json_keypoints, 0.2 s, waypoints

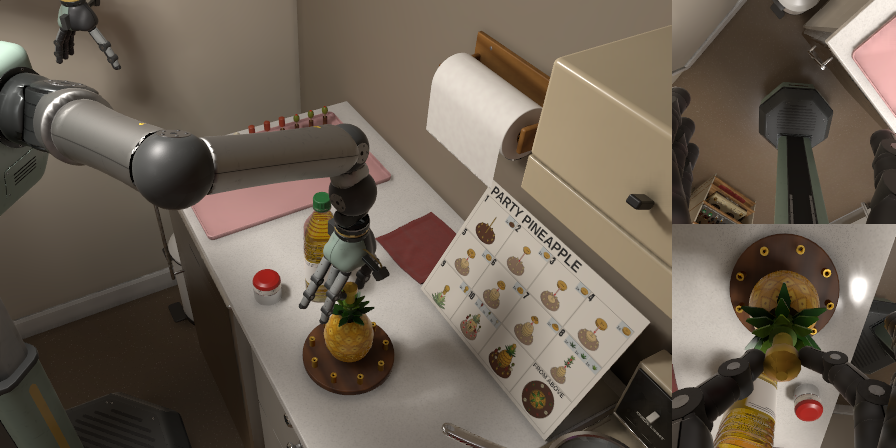R 145 -706 216, 2 0 -100, -85 52 -1, 22, tips 0 -22 144, 23 78 145, 0 18 147, -23 89 140. L 570 124 309, 0 0 -100, 0 -100 0, 126, tips 0 76 145, 23 -74 147, 0 -74 147, -23 -74 147. Base. Camera -616 -944 1113, 69 24 -68, 33 -94 0
{"right": {"points": [142.8, -706.6, 335.5, 162.6, -717.1, 215.8, 126.8, -695.0, 215.3], "thumb": [0.0, -22.0, 144.4], "index": [23.0, 78.3, 145.0], "middle": [0.0, 17.7, 146.6], "ring": [-23.0, 88.9, 140.2]}, "left": {"points": [570.1, 123.9, 428.7, 569.9, 51.1, 308.5, 569.9, 197.2, 308.8], "thumb": [0.0, 75.8, 144.9], "index": [23.0, -74.1, 146.5], "middle": [0.0, -74.1, 146.5], "ring": [-23.0, -74.1, 146.5]}, "base": [0.0, 0.0, 0.000]}

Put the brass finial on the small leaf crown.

{"right": {"points": [142.2, -705.5, 334.5, 151.2, -716.2, 214.5, 136.8, -693.1, 214.4], "thumb": [0.0, -9.9, 140.4], "index": [23.0, 78.0, 145.2], "middle": [0.0, -0.8, 139.7], "ring": [-23.0, 89.2, 139.8]}, "left": {"points": [570.1, 124.0, 428.6, 569.9, 51.2, 308.5, 569.9, 197.3, 308.7]}, "base": [-0.2, -0.1, 0.000]}
